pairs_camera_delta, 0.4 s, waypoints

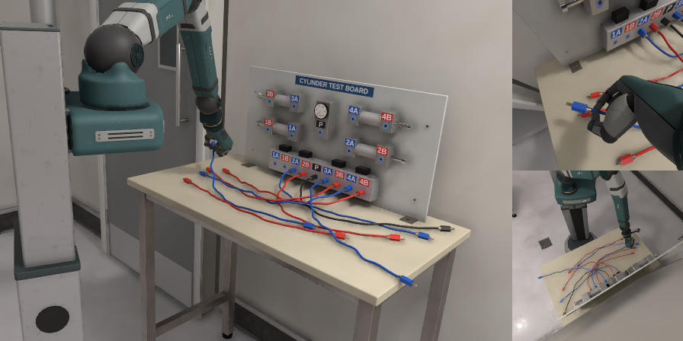R -151 -67 1670, -48 45 75, 81 55 19, 0, tips 17 34 107, 19 50 108, 7 45 63. Base. Camera 1396, 5 -95 -31

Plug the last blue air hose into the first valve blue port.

position x=+90 y=+41 z=-27 rotation rx=-3.5 ry=+19.8 rz=+16.2 thumb thumb_x=+4 thumb_y=+24 thumb_z=-18 index index_x=+6 index_y=-23 index_z=-21 middle middle_x=+0 middle_y=+0 middle_z=+0 | base forward=+0 left=+0 turn_left=+0.0
